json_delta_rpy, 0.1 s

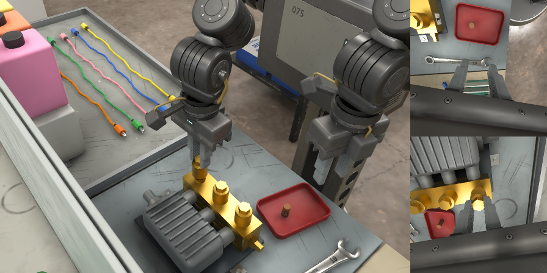R 501 66 128, 0 0 -100, 12 -99 0, 18. L 366 258 178, 0 0 -100, -97 24 0, 34. Camera 785 457 650, -43 -58 -69, -81 59 2

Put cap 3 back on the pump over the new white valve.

{"right": {"position": {"x": 0.0, "y": 0.1, "z": 0.0}, "grip": 0.00}, "left": {"position": {"x": -0.1, "y": 0.1, "z": 0.0}}}
